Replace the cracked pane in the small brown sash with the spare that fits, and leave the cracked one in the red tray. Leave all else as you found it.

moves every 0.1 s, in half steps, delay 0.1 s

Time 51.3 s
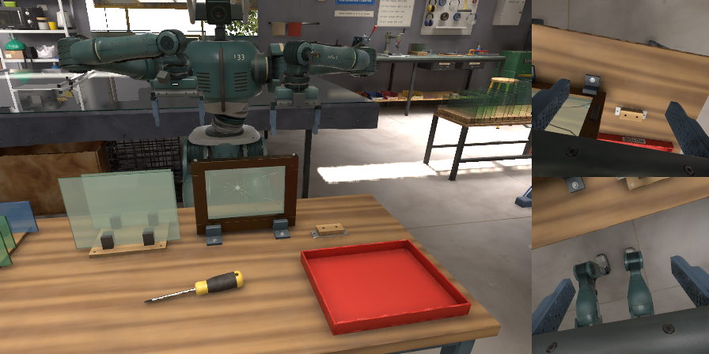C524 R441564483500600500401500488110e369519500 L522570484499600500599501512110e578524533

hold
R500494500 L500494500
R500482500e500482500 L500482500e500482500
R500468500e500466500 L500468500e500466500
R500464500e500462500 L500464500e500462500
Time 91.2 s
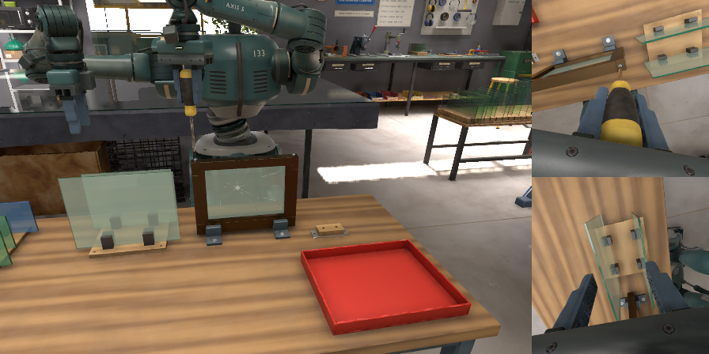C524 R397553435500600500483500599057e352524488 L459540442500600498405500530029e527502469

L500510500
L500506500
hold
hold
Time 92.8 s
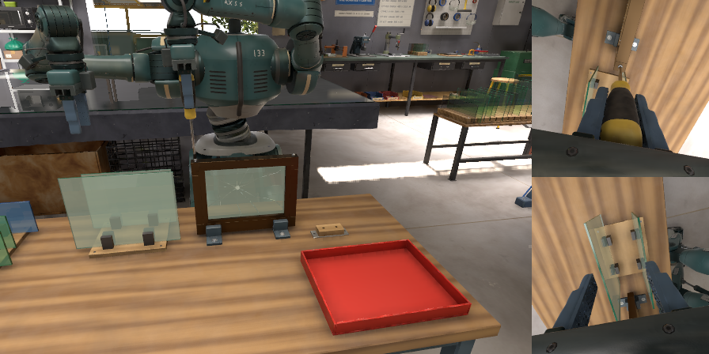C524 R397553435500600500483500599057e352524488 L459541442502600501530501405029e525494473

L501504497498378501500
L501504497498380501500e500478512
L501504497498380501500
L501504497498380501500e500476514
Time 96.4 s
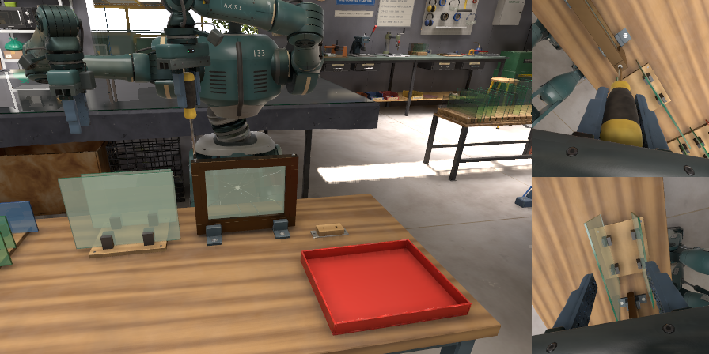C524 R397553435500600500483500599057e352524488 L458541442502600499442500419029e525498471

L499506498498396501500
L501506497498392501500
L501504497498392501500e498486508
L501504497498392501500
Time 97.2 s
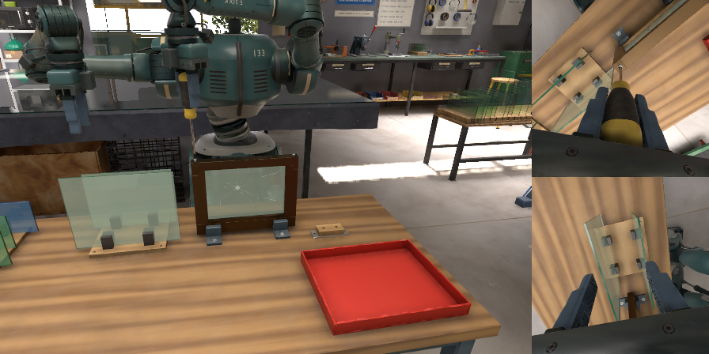C524 R397553435500600500483500599057e352524488 L459541442501600502579501439029e524493474

L501504497498392501500e500480512
L501504497498390501500
L501504497497390499500
L502504499497392499500e498474516
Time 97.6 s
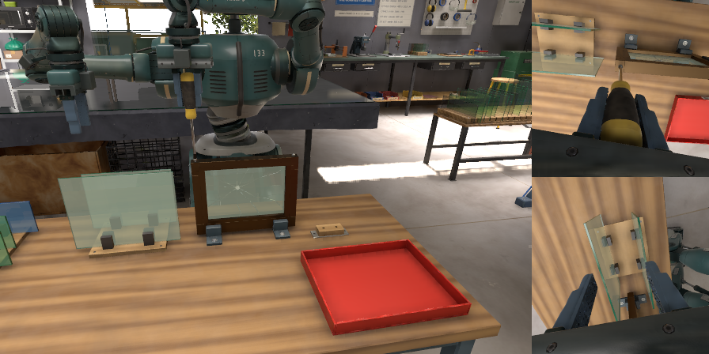C524 R397553435500600500483500599057e352524488 L459541442499600503597500523029e524488477

L502502499497392499500
L502502499498398501500
L500494500497436499500
L500486500497484499500e496486512
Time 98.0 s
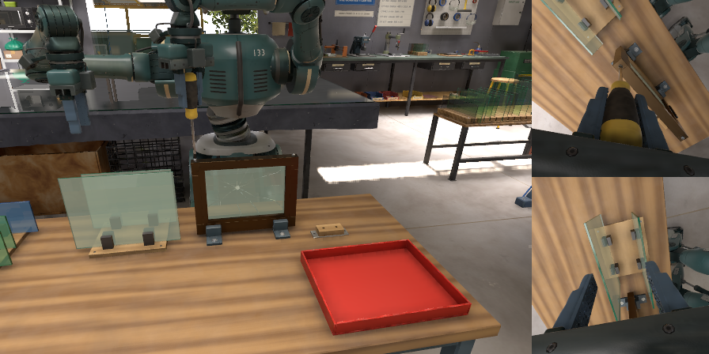C524 R397553435500600500483500599057e352524488 L459541442498600502564500577029e524484479

L499482498499544498500e497500502
L499486498500592500500e501514490
L499492498502614499500e502522484
L500498500502618499500e501524483
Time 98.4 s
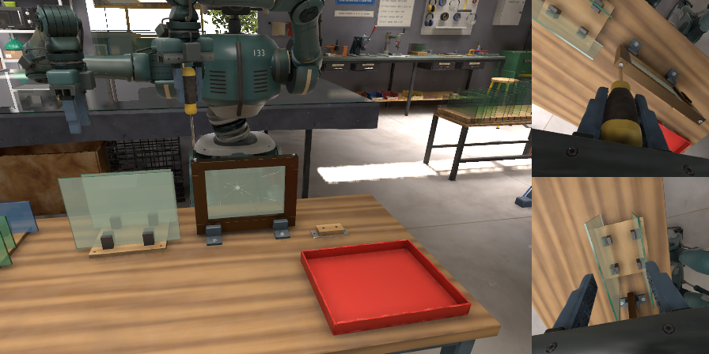C524 R397553435500600500483500599057e352524488 L459538441499600501594500535029e524486478

L498500501502618499500
L498500501502618499500e499522487
L498500501502618499500
L497500502502618499500e496516491
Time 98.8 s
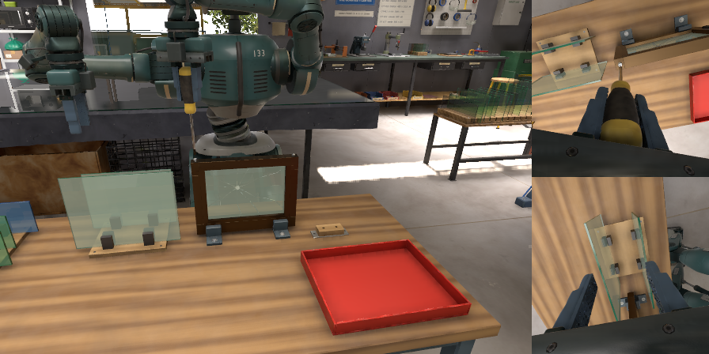C524 R397553435500600500483500599057e352524488 L459538441501600502587501451029e524491475

L498500501502618499500
L498500501502618499500
L500500500502618499500e500514493
L501500502500620500500
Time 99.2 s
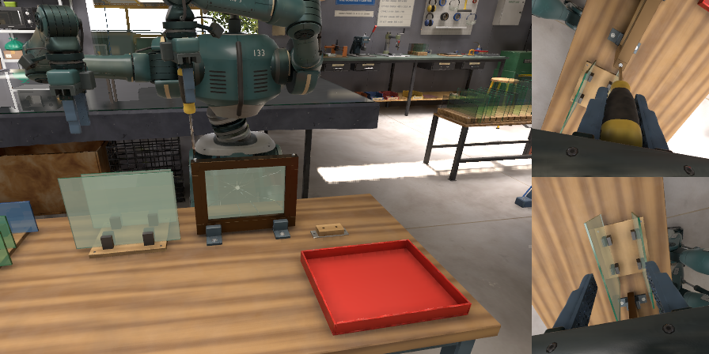C524 R397553435500600500483500599057e352524488 L458538442502600501520501402029e524494473

L499500503500620500500
L499500503502618499500e503514493
L501500502501618497500
L501500502502618499500e504510495
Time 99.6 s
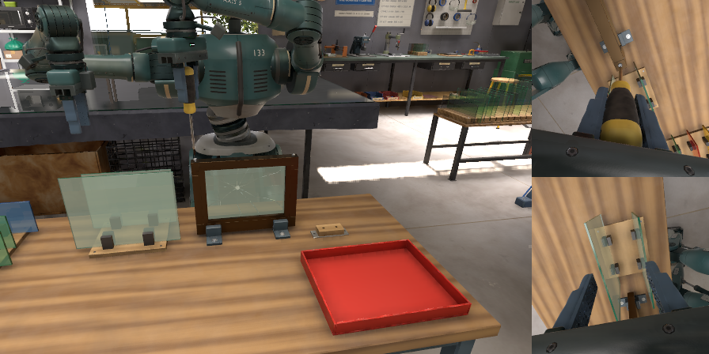C524 R397553435500600500483500599057e352524488 L458538442502600499438501422029e525497471

L503500501502618499500
L501500502502620499500
L501500502500620500500e508504497
L500500500500618500500e508492502
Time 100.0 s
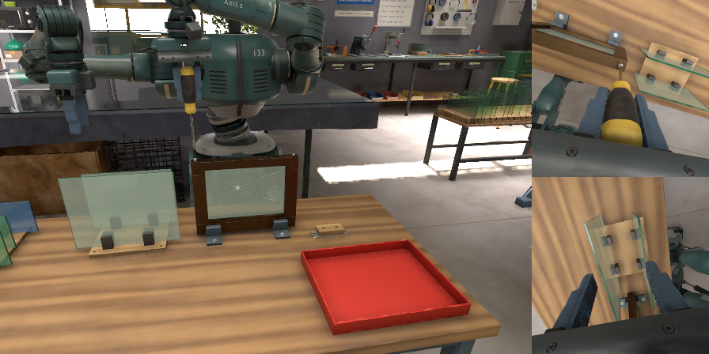C524 R397553435500600500483500599057e352524488 L459538442501600498401501486029e525500470

L502500499502618499500
L502500499502612499500e504508495
L502500499502570499500
L500498500500526500500
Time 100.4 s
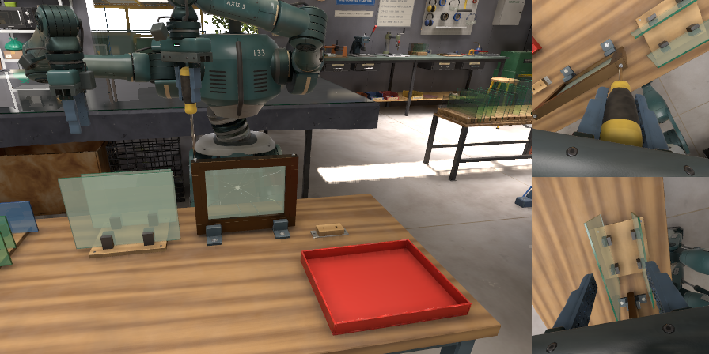C524 R397553435500600500483500599057e352524488 L459538442499600498422501562029e527500470

hold
L500500500
L500502500500502500500
L501506502500512500500
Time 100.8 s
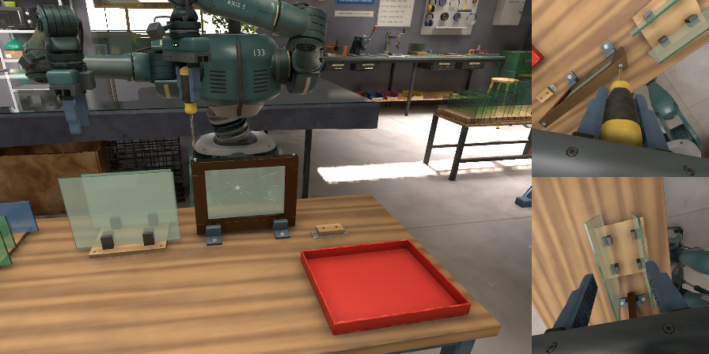C524 R397553435500600500483500599057e352524488 L459538442499600498425501566029e527500470

L501510502500522500500
L502514499500516500500
L500518500500498500500
L500512500500452500500
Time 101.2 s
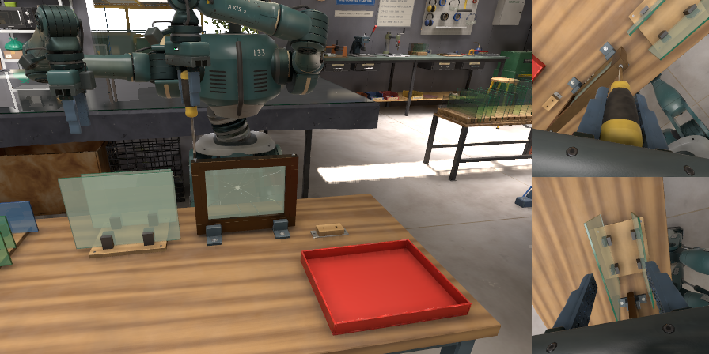C524 R397553435500600500483500599057e352523488 L459541442499600498431501572029e528502469

L498506501500406500500e496488505
L497506499500382500500
L497506499500378500500e492482510
L497506499500378500500
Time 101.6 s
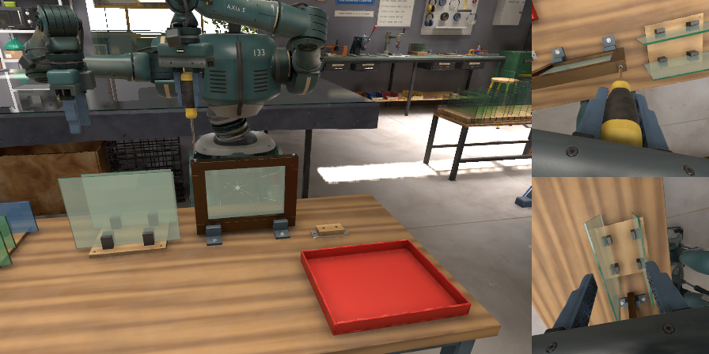C524 R397553435500600500483500599057e352523488 L459541442500600498401501516029e527500470

L497504499498378501500
L497504499498376501500e493484507
L499504498498376501500
L498504497498376501500e494482509
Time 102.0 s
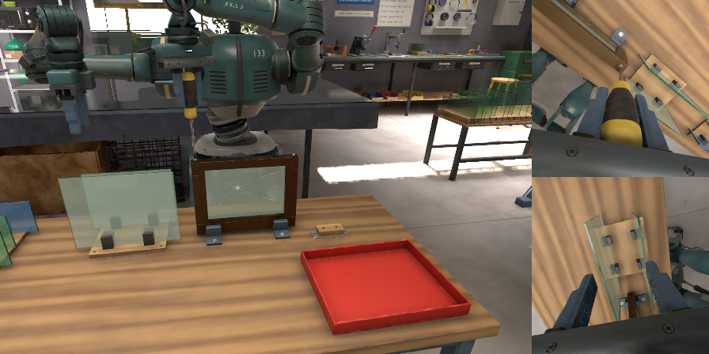C524 R397553435500600500483500599057e352524488 L459541442502600499433500425029e526496472

L498504497498378501500
L498504497498378501500e493480512
L499504498498376501500
L501502497498376501500e498480511
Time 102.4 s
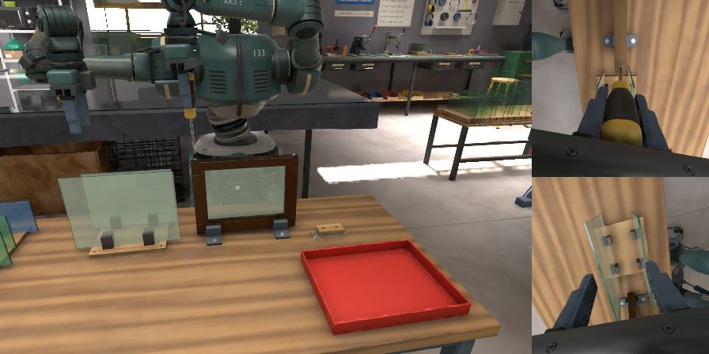C524 R397553435500600500483500599057e352524488 L458541442502600501516501401029e524492474

L501502497498378501500
L501502497498378501500e498480511
L501502497498378501500
L501502497498378501500e496474517
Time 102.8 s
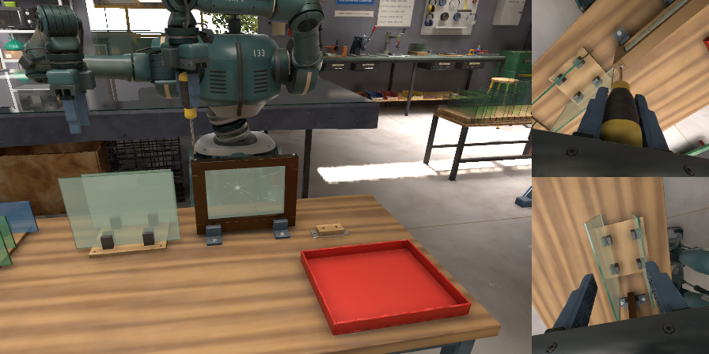C524 R397553435500600500483500599057e352524488 L459541442500600503587501450029e524489476

L501502497498378501500
L502502499497378499500
L502500499497378499500
L502500499498378501500
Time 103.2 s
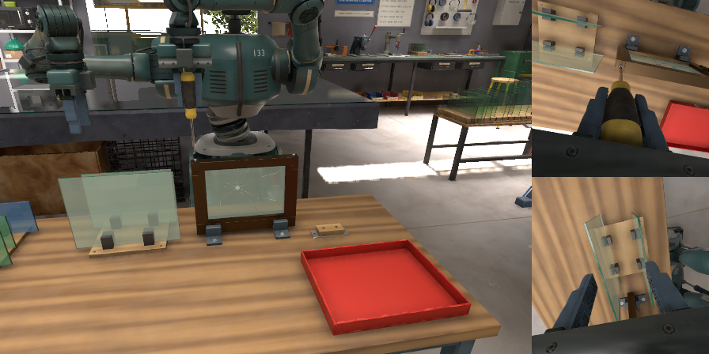C524 R397553435500600500483500599057e352524488 L459541442499600502593500536029e523484480

L502500499498388501500e503488508
L500492500498428501500
L500484500e504500500
L500482500497504499500e503504498
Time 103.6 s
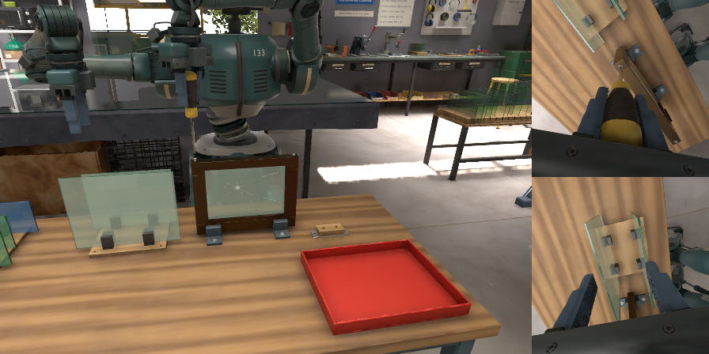C524 R397553435500600500483500599057e352524488 L459540442498600501561500579029e524482481

L503484501499520498500e502504496
L506484501500540500500e508502497
L516482502500560500500e518502495
L532488505499580498500e538504492
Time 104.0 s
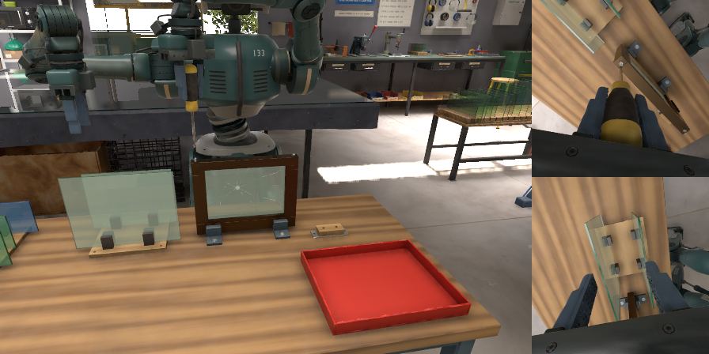C524 R397553435500600500483500599057e352524488 L461536442498600501581501559029e526483480

L547494510499594498500e553506490
L555500512501602497500e563512490
L558500512501608497500e566516491
L560500511501610497500e564512496
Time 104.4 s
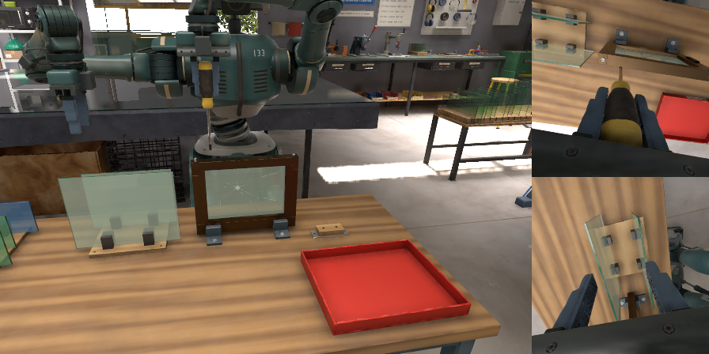C524 R397553435500600500483500599057e352524488 L470535444499600500600501500029e535484478

L560500511500610500500e562510500
L558500512500608500500e562516500
L557500511499608498500e559522500
L559500510501610497500e557526499
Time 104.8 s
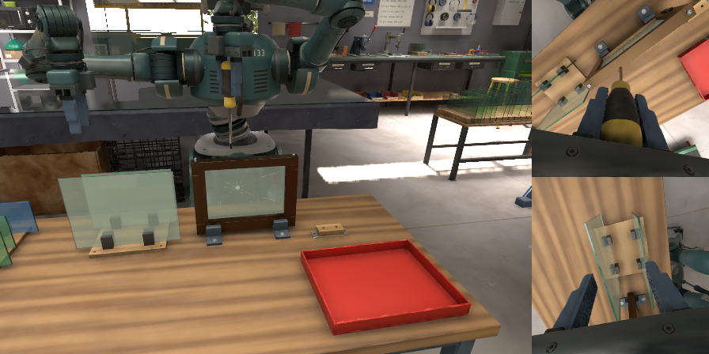C524 R397553435500600500483500599057e352524488 L483535446499600500570501428029e549487478

L560498511501610497500e555530500
L558498512501610497500e554530503
L558500512501610497500e551530505
L557500511501610497500e550530508
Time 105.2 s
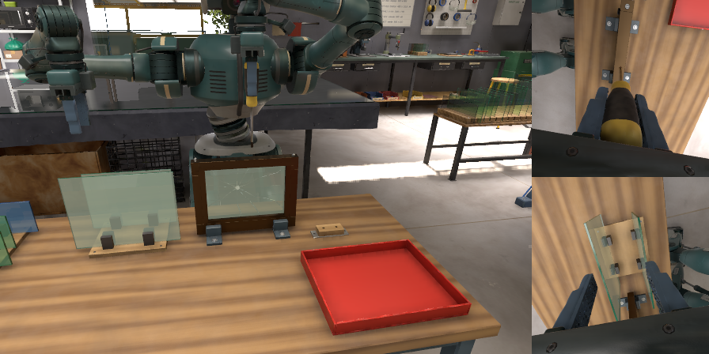C524 R397553435500600500483500599057e352524488 L497535449500600499486499401029e564495478

L559500510501608497500e549518516
L560500511501608497500e550508525
L558498512501610497500e549506528
L557498511501608497500e547500532
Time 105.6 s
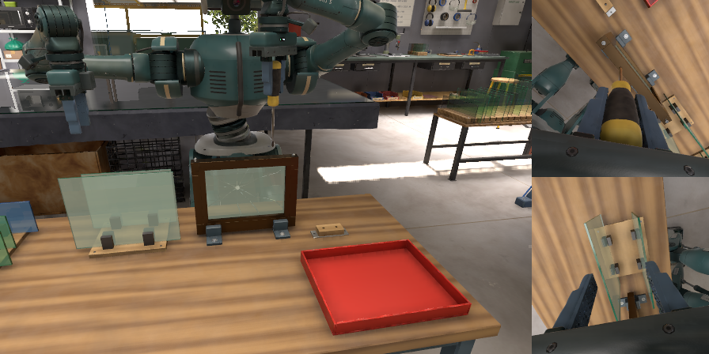C524 R397553435500600500483500599057e352524488 L509535451500600499420500441029e575498483

L554500510501602497500e544502531
L543502508500588500500e536512522
L530506506500572500500e526520511
L517510504501550497500e514516503
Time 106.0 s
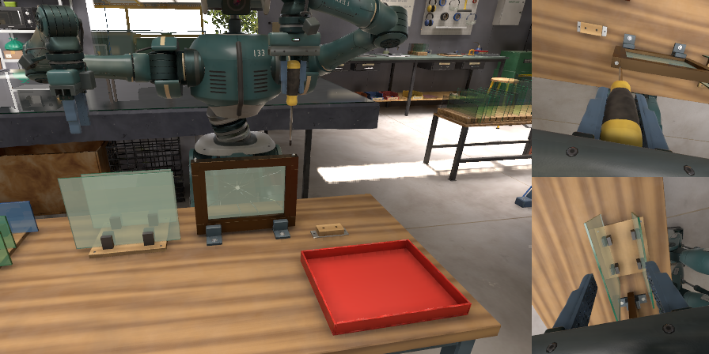C524 R397553435500600500483500599057e352524488 L518536453500600498400500495029e581499487

L506510501501530497500
L500506500500514500500
hold
hold
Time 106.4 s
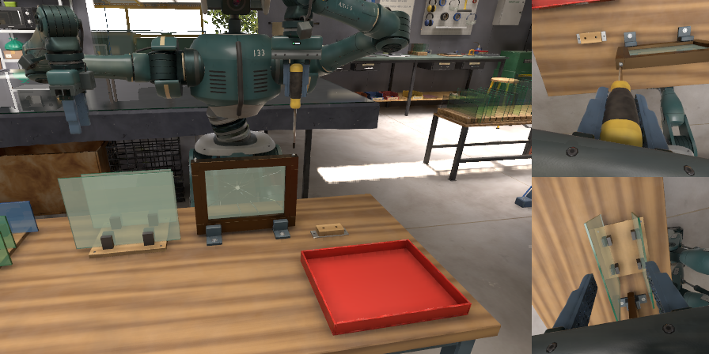C524 R397553435500600500483500599057e352524488 L520537453500600498401501515029e583502487

hold
L499502498500494500500
L499508498500486500500
L499510498500482500500
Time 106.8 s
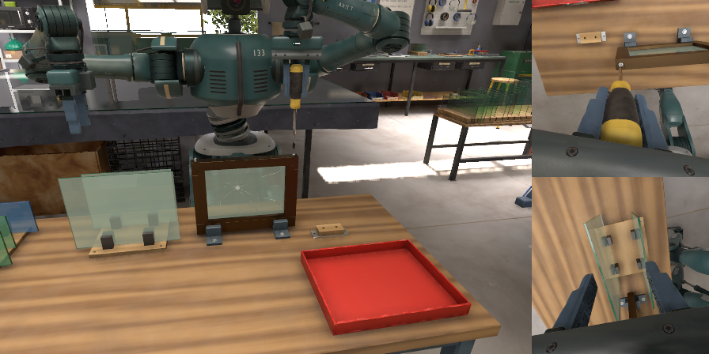C524 R397553435500600500483500599057e352524488 L519538453500600498401500512029e583502487

L500510500500484500500
L500510500500490500500
L500510500
L500514500
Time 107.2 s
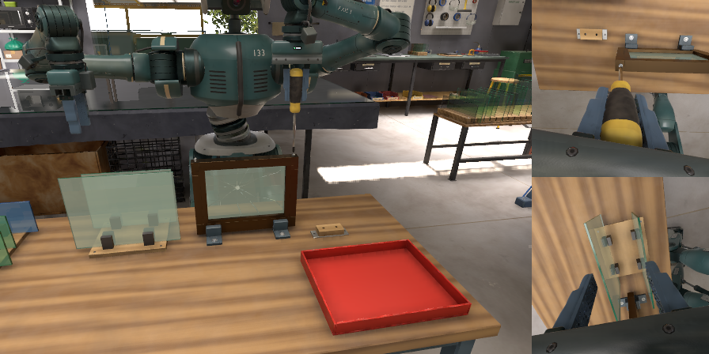C524 R397553435500600500483500599057e352524488 L519540453500600498400501503029e584503487

L500516500
L500512500
hold
hold
L500508500500486500500
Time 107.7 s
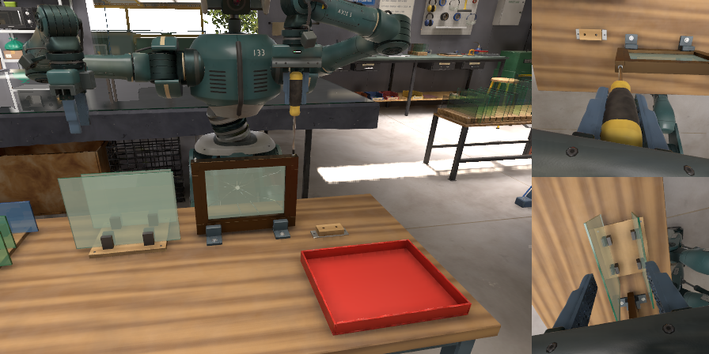C524 R397553435500600500483500599057e352524488 L519542453500600498400500503029e584504487

L500508500500468500500
L499508498500434500500e496484505
L499508498500402500500e495476508
L499508498500384500500e495476508
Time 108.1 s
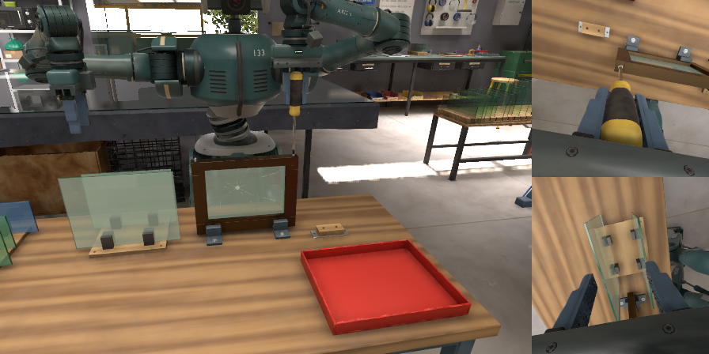C524 R397553435500600500483500599057e352524488 L519542453501600498405501469029e583500488

L499508498500380500500e494480506
L499508498500380500500e493480507
L501508497500380500500e494478509
L501506497500380500500e495478510
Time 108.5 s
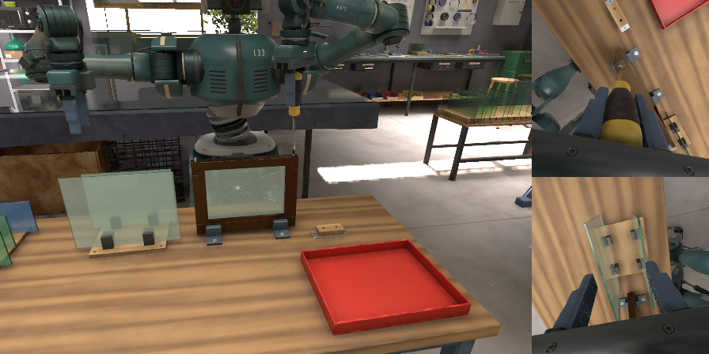C524 R397553435500600500483500599057e352524488 L519542453502600500452501412029e582497489

L501506497500380500500
L501506497498382501500e495478510
L501506497498382501500
L502506499498380501500e495474515
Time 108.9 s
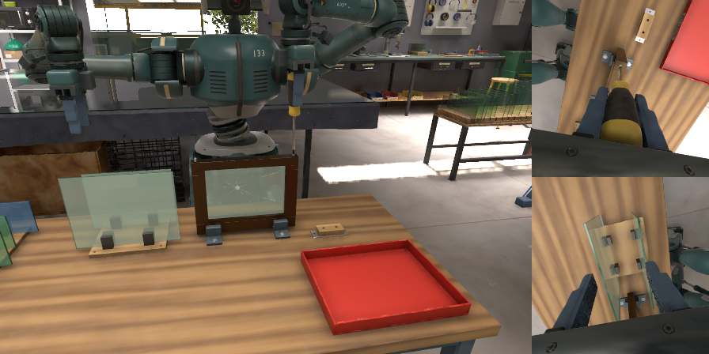C524 R397553435500600500483500599057e352524488 L519542452502600502536501407029e581492492

L501506497498380501500
L502506499498380501500e492474517
L502506499498380501500
L502504499498380501500e491472520
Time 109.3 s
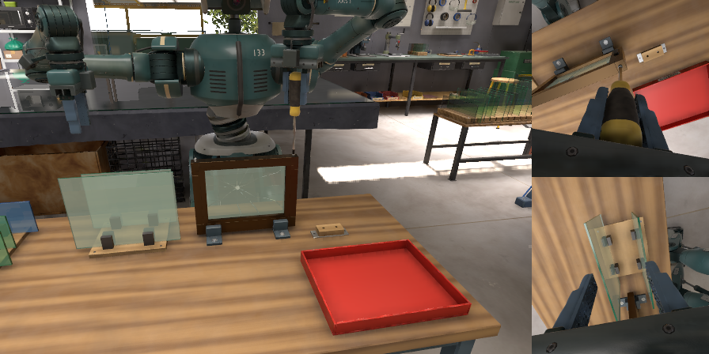C524 R397553435500600500483500599057e352524488 L519542452500600502594501466029e580487495

L502504499498380501500
L502504499498380501500e487468520
L502502499497388499500
L501496497499430498500
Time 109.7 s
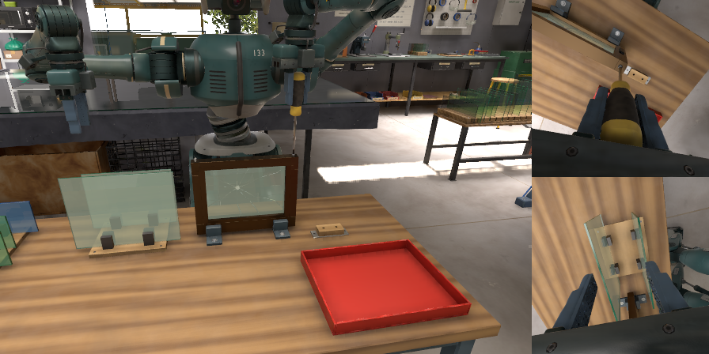C524 R397553435500600500483500599057e352524488 L520542452498600502586501550029e578481499

L501488497499480498500
L501482497499540498500
L500484500500586500500e508516490
L497492499501608502500e509522485
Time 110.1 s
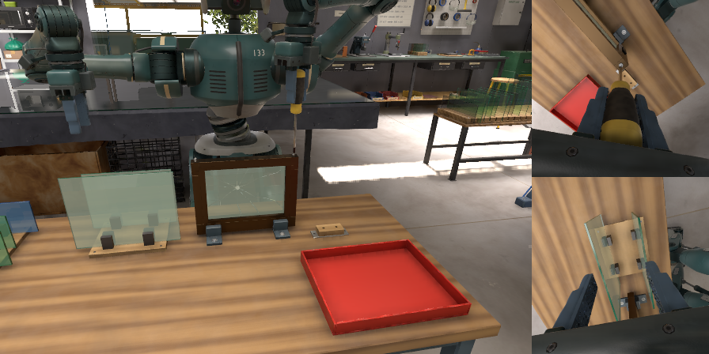C524 R397553435500600500483500599057e352524488 L520540452499600501576500565029e577479500

L497498499502612499500e510526482
L498500501502610499500
L498500501502610499500e507526481
L497500499502612499500
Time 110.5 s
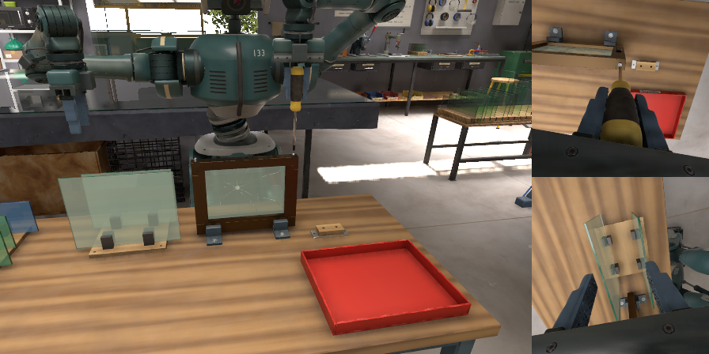C524 R397553435500600500483500599057e352524488 L519539452500600502600501491029e579484496

L497500499500612500500e505522485
L498500501500612500500
L499500503502612499500
L499502503502612499500e505522485
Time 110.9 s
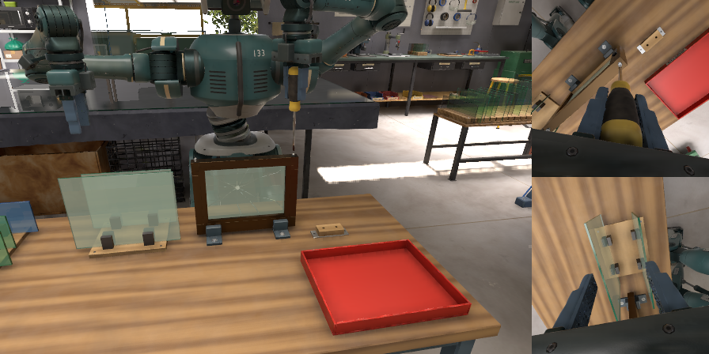C524 R397553435500600500483500599057e352524488 L519539452501600501562500421029e580489493

L498500501502612499500
L499500503500610500500e503520491
L499500503502610499500
L501500502502612499500e506522491
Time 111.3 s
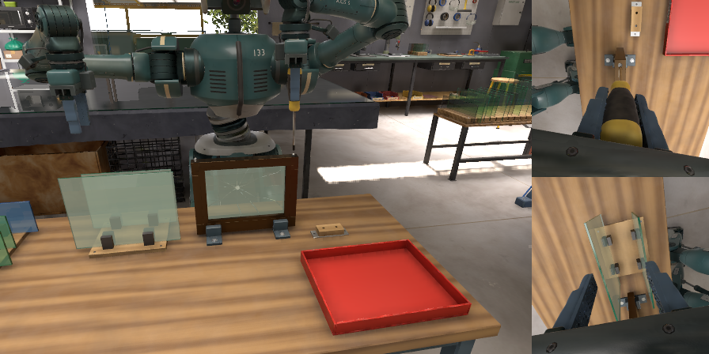C524 R397553435500600500483500599057e352524488 L519539453502600500485501401029e581494490

L500500500503604501500
L500500500500566500500
hold
L500500500500504500500
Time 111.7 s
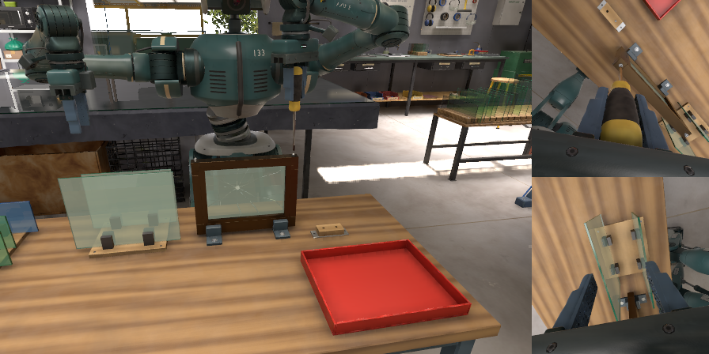C524 R397553435500600500483500599057e352524488 L519539453502600499425501434029e582499488

hold
L500500500
L500502500
L500512500498496501500
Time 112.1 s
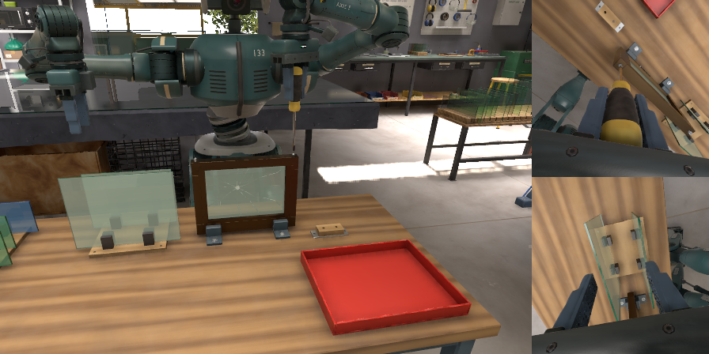C524 R397553435500600500483500599057e352524488 L519539453502600499424501434029e582499488

L500524500498484501500
L500518500500448500500e502492506
L499508498500412500500e497480509
L499506498500394500500e497478509
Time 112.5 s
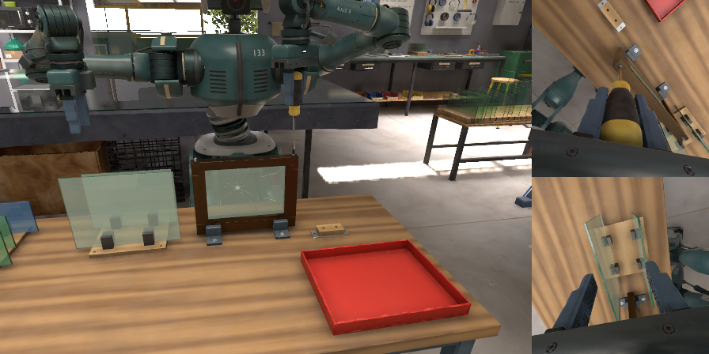C524 R397553435500600500483500599057e352524488 L519542453502600499444500417029e582498489

L501506497500390500500
L501506497498388501500
L501506497498388501500e496478512
L501506497498388501500
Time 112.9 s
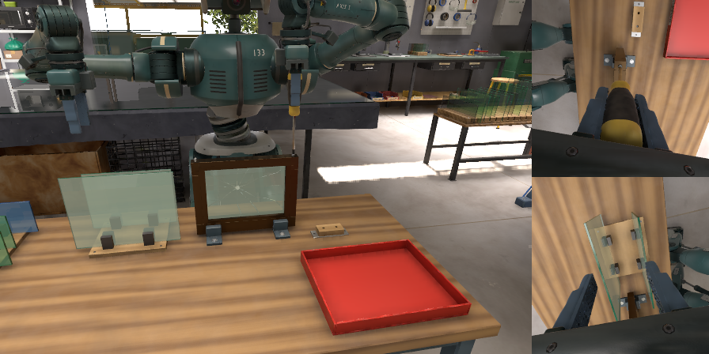C524 R397553435500600500483500599057e352524488 L519542452502600501510500400029e582495490

L501504497498388501500
L502504499498390501500e494476513
L502504499498390501500
L502504499498388501500e494474516
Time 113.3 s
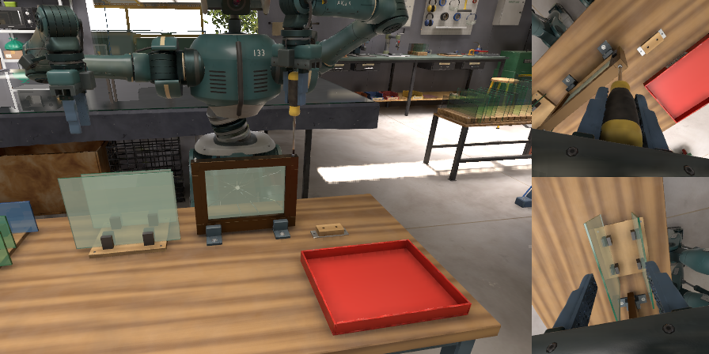C524 R397553435500600500483500599057e352524488 L519542452501600502579500438029e581490493

L501504497498388501500
L502504499498388501500e492474517
L503504498498388501500
L502504499498388501500e490472521
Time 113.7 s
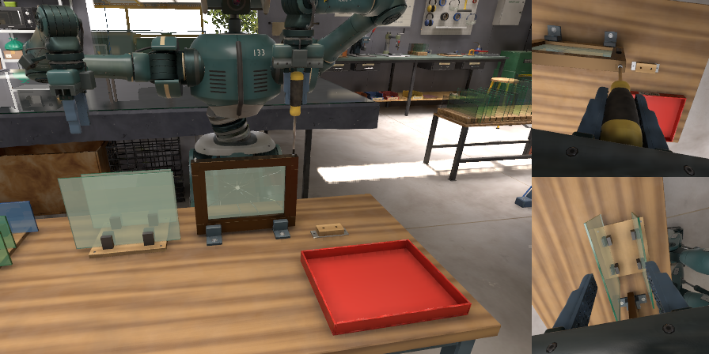C524 R397553435500600500483500599057e352524488 L519542452499600502597500524029e579483497

L502502499498396501500
L502494499497434499500
L501486497499482498500
L499484498499544498500
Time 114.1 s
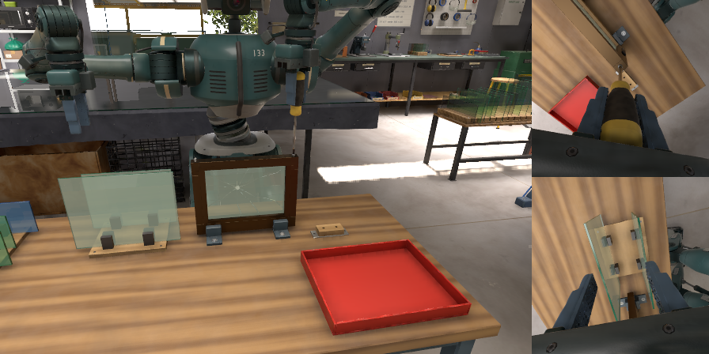C524 R397553435500600500483500599057e352524488 L520541453498600501568500573029e578480500

L497486499502592499500e506516487
L499492498502614499500e508522483
L497498499502618499500e509526480
L498500501502620499500
